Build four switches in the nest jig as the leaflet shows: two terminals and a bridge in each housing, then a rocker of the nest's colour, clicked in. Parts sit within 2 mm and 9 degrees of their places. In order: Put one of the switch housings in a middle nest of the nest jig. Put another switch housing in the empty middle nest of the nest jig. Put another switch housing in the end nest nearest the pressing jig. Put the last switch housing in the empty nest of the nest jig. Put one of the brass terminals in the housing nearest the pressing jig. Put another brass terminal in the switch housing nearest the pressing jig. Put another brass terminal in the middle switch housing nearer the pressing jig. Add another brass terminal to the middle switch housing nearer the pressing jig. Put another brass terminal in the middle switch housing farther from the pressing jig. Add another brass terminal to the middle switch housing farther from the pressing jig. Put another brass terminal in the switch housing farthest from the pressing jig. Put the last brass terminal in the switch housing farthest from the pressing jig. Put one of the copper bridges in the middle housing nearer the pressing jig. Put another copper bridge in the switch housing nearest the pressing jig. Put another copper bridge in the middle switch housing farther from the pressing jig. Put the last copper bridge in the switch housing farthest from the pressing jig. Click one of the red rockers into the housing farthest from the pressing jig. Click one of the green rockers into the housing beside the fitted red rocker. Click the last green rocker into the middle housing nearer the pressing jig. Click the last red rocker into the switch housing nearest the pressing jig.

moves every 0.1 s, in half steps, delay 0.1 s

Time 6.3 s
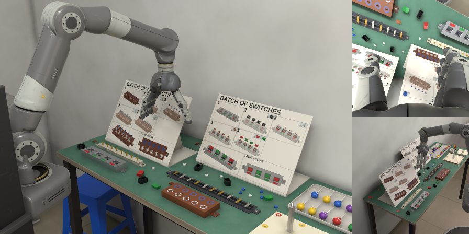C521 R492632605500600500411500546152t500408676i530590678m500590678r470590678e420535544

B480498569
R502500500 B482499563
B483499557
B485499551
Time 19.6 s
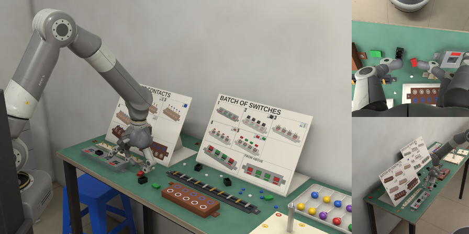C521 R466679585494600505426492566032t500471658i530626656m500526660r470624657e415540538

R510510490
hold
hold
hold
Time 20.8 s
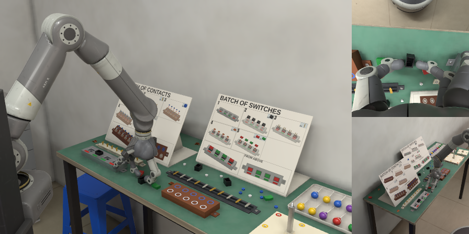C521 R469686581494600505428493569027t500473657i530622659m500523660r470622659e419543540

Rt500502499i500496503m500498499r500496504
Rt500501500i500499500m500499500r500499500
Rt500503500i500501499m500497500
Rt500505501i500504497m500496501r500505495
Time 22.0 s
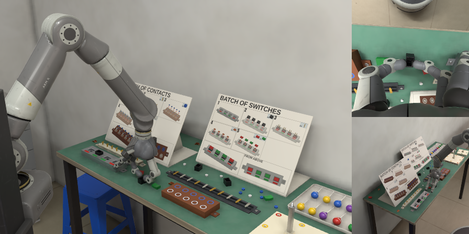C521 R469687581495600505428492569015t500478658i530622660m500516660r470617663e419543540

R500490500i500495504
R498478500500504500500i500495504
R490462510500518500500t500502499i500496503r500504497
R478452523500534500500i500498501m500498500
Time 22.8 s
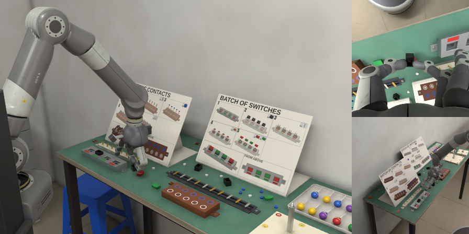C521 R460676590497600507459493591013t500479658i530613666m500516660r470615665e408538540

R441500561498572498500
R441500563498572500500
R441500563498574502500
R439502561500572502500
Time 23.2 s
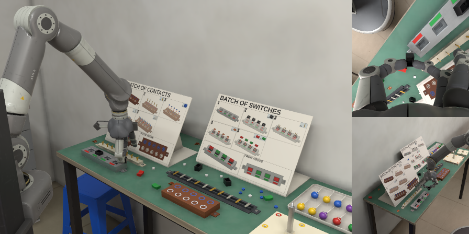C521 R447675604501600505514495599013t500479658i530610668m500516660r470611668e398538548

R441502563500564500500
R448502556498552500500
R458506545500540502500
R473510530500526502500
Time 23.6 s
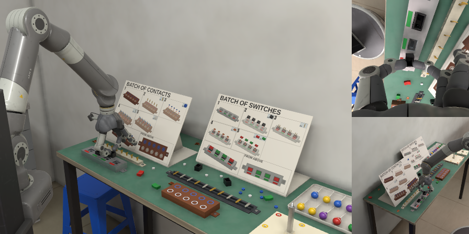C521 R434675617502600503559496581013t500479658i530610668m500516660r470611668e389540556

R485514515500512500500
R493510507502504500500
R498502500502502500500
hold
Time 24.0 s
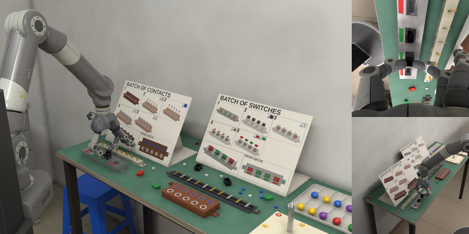C521 R430678622502600503569496572013t500479658i530610668m500516660r470611668e386542560

R500500500
hold
hold
R502508498
R502514498498502500500
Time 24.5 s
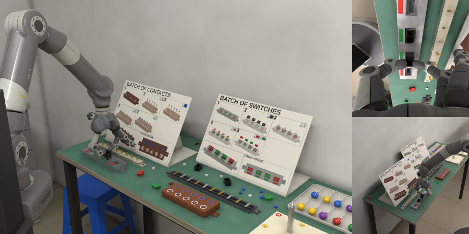C521 R430678622503600503570496572013t500479658i530610668m500516660r470611668e386542560

R500516500
R500512500
R502510498
R502508498
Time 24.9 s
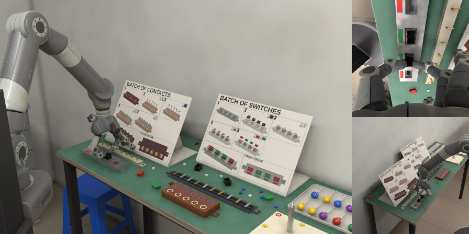C521 R430680622502600502570497571013t500479658i530610668m500516660r470611668e387543562

hold
R502506498
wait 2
R500504500
R498502502
hold
R498504500
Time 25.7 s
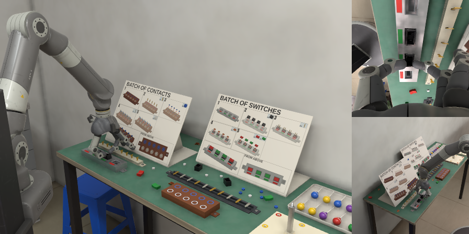C521 R430681622502600502570497571013t500479657i530610668m500516660r470611668e387544562

R500504498
R502502498
R502502498
hold
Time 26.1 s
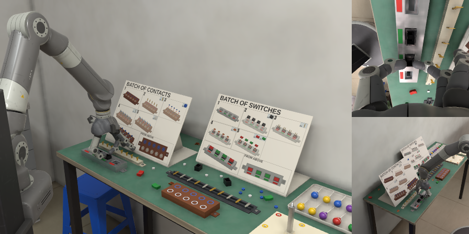C521 R430682622502600502570497571013t500479657i530610668m500516660r470611668e387544562

hold
R500500500t500501500r500504497
R500496500m500499500r500502499
R500490500t500499500m500501500r500501500
R502480500500502500500t500498500m500503500
R504460497500506500500t500496500m500504500
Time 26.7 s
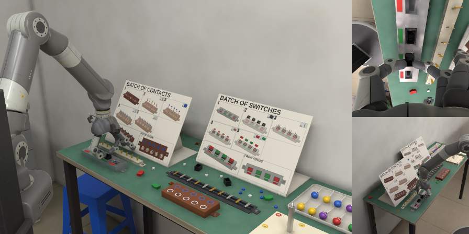C521 R430681622502600502570497571013t500479658i530610668m500516660r470612667e387543562

R511442492500512500500i500506496m500506500r500505496
R533432473500522500500t500498500i500510493r500507494
R551432461500528500500i500511492r500510492
R541454469500532500500i500508493
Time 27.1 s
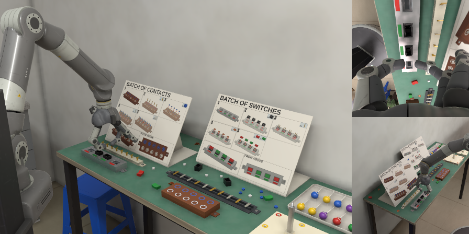C521 R434669619503600502577496564022t500475658i530615664m500521660r470613667e385539555

R521480483500536500500i500505496r500509493
R525496485498540500500r500505496
R544500475498542500500i500502499r500505496
R572502461500542500500
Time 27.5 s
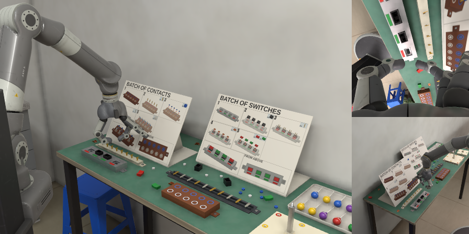C521 R441663613503600502592496540024t500475658i530624657m500522660r470622660e386537551

R595502454500544500500
R610500457500544500500i500501499
R613500465500544500500
R616500476500546500500i500502498
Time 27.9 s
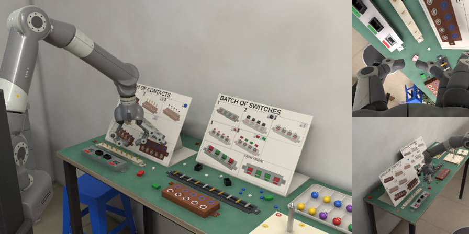C521 R461663604503600500600497507024t500475658i530623659m500522660r470624657e392540554

R616500487500546498500
R618500496500544498500
R616500507500542498500
R617500511500540498500i500503497
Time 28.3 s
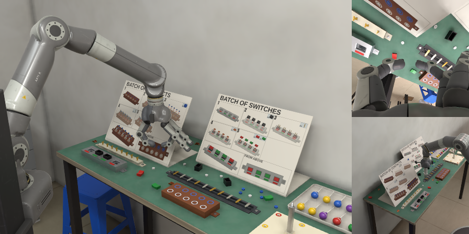C521 R487663601503600499596497472024t500475658i530623659m500522660r470624657e405550564

R617504515502540498500
R613520514502538498500
R602540512502534498500
R573562509502528498500
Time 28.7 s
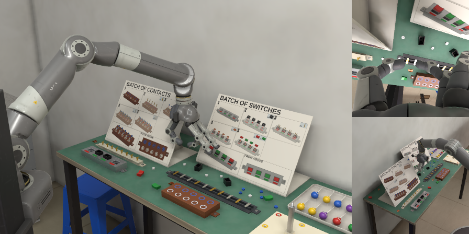C521 R510663603502600497584497446024t500475658i530623659m500522660r470624657e423567571

R542572508502522498500
R517560505502514498500
R507542503502508498500
R500520500
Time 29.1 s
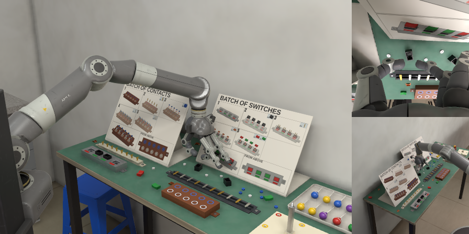C521 R524677605502600497572496430024t500475658i530622659m500522660r470624657e434583574

hold
R498498502502500500500
hold
R500502500
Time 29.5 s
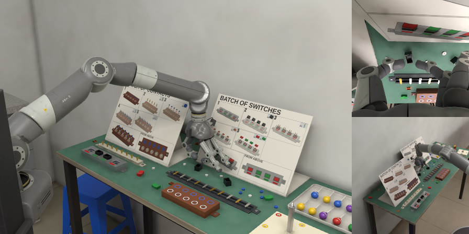C521 R524681605502600498570497428024t500475658i530622659m500522660r470624657e434584574

R497514496500502500500
R495528495500504500500
R495528497500504500500
R498518498
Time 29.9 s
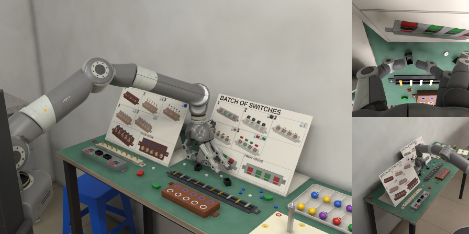C521 R524683605502600498569497428024t500475658i530622659m500522660r470624657e434584574

hold
R500502500
hold
hold
Rt500504500i500502498m500496500
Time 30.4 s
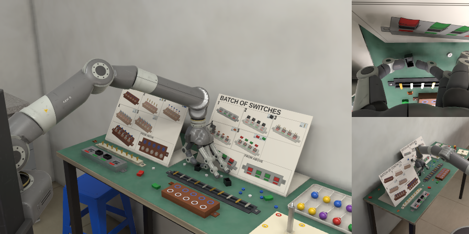C521 R524687604502600498568497427024t500475658i530622659m500522660r470624657e434585575

Rt500505500m500495500
Rm500495500
Rt500504500m500495500
Rt500499500m500499500
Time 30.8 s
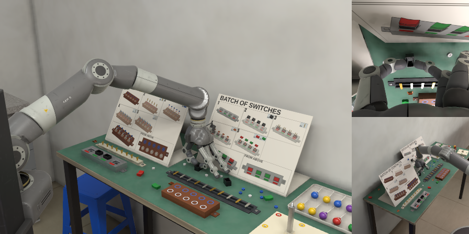C521 R524687604502600498568497427016t500479658i530621660m500518660r470624657e434585575

Rt500500499i500501499m500497498r500497502
Ri500499501r500495504
Rt500502499i500498502m500497499r500493506
Ri500498502r500493505
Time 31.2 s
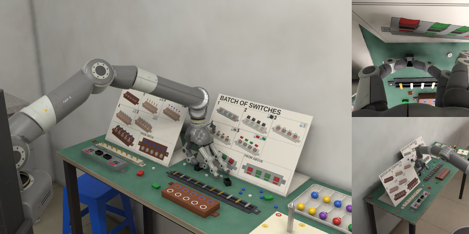C521 R524686604502600498568497427015t500479657i530620661m500517659r470621660e434585575

Ri500498502r500492506
R500498500
R500490500i500499501r500496503
R500480500500498500500t500502499
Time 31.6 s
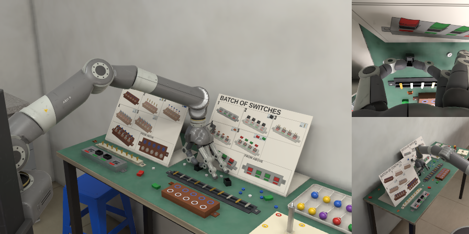C521 R524686604502600498568497427014t500479658i530617663m500516660r470613666e434585575

R498460500500492500500m500498499
R490440500500484500500
R467422497500474500500e460440494
R440420494500466500500i500499500m500497499
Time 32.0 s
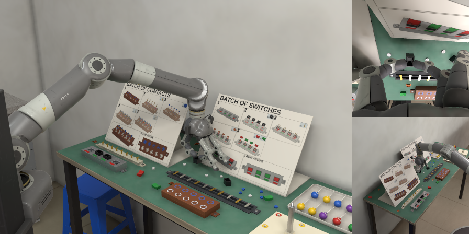C521 R522676604502600498575497433013t500479658i530617664m500516660r470611667e432580573

R411442494498458500500
R391470494498452500500
R381490496498450500500
R381498496498448500500
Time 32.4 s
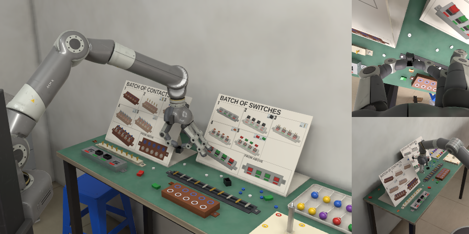C521 R501665603504600499592496462013t500479658i530611668m500516660r470611668e416561570

R382500500498446502500
R381500506498446502500
R382500512498446502500
R383500518498444500500
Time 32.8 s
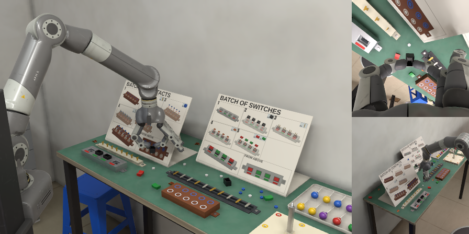C521 R475665603504600501600496503013t500479658i530611668m500516660r470611668e400546561

R386500523498446500500
R395500524498448502500
R440502514498452502500
R483506506500456502500
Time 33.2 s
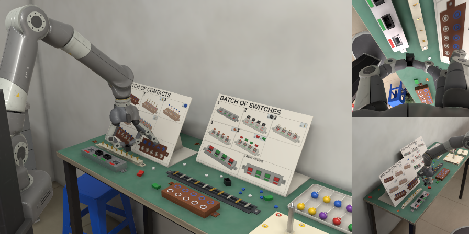C521 R451665608504600502590496543013t500479658i530611668m500516660r470611668e390539553

R473518510500462502500
R446530517500470502500
R446540517500476500500
R469546510500484500500
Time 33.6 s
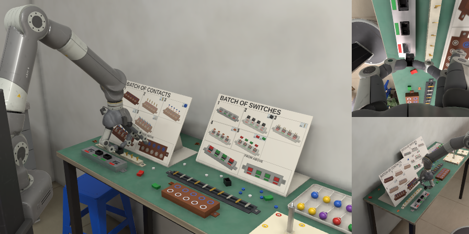C521 R445669610503600503576496564013t500479658i530611668m500516660r470611668e390538552

R488540502500490500500
R496526501500494500500
R498512498
hold
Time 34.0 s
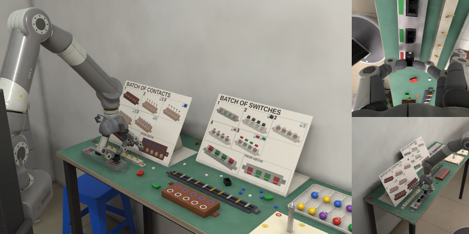C521 R440677612503600502570496572013t500479658i530611668m500516660r470611668e390540556

hold
R500500500
hold
R502508500
R504514499
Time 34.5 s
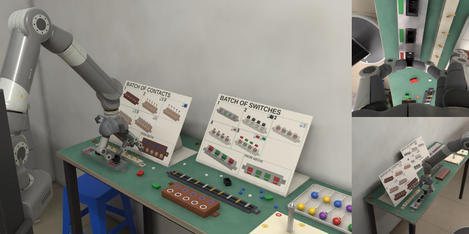C521 R440678612503600503570496571013t500479658i530611668m500516660r470611668e391541556

R502516500
R500512500
R500510500
R500512500
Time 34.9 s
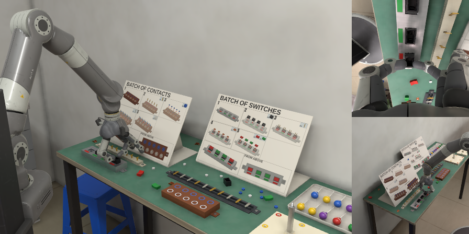C521 R441680612503600503570496572014t500479657i530611668m500516660r470611668e392542558

R502508498500502500500
hold
hold
R500502498
R498500500
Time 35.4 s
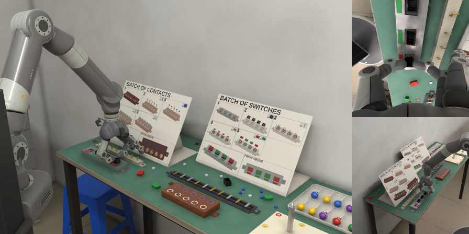C521 R440681612503600503570496571014t500479657i530611668m500516659r470611668e392542558

R498502500
R498504500
R500504500
R502502498
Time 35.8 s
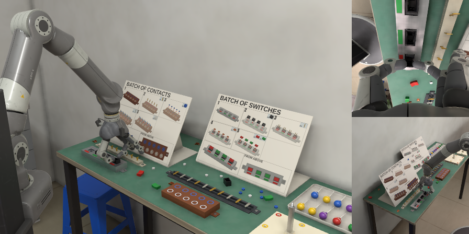C521 R440681612503600503570496571013t500479657i530611668m500516660r470611668e391542559

hold
hold
hold
Rt500501500i500503498m500499500
R502496500t500499500i500501500m500499500
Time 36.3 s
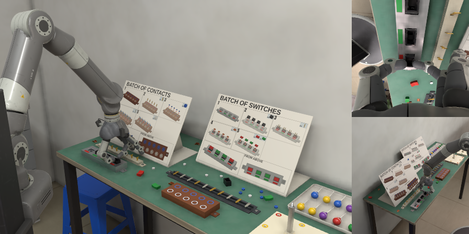C521 R440682612503600503570496571013t500479657i530611668m500516660r470611668e392542559

R502490500t500498500m500502500
R504482497500504500500t500497500m500503500
R522474487500514500500t500492500i500505497m500510500r500504497
R548470474500524500500i500509493m500509500r500509494
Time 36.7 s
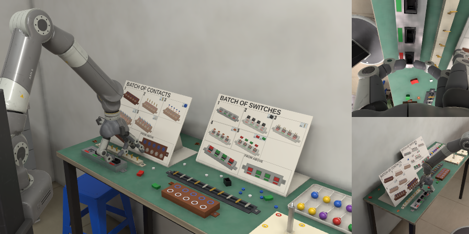C521 R441679611503600503572496569017t500477658i530611668m500518660r470611668e391541557

R577478460500540500500t500495500i500510492r500511492
R598490449500554500500i500505495r500508493
R607498445500564498500i500505496r500504496
R609500445502568498500i500505496r500504497
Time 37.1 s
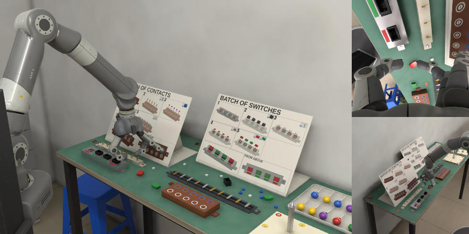C521 R460675601504600502592496540031t500471657i530618663m500526660r470621661e395541556

R610500449502572498500r500503497
R611500453500576498500i500505496r500505496
R612500459500578498500
R615500462499578496500
